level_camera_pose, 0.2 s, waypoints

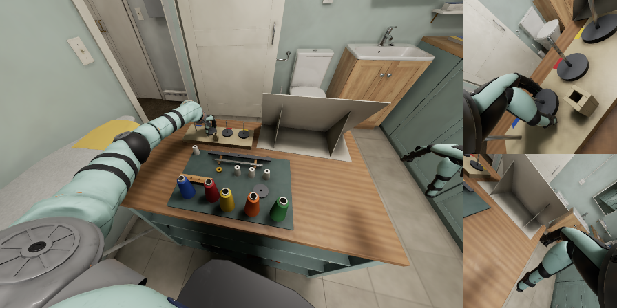R 424 325 207, 0 100 0, 21 0 98, 81, tips 13 -10 103, 18 89 104, 3 90 105. L -133 520 638, 0 100 0, -40 0 -92, 55, tips 13 -7 105, 18 -73 106, 3 -74 105. Base. Camera 558, -4 74 67, 100 5 0
R606581302500600500521500598081t500500500i500500500m500500500 L467630409500600500460500408055t500500500i500500500m500500500 B500500500

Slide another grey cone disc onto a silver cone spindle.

L467630409500600500460500408068t500506500i500494500m500492500 B501500500
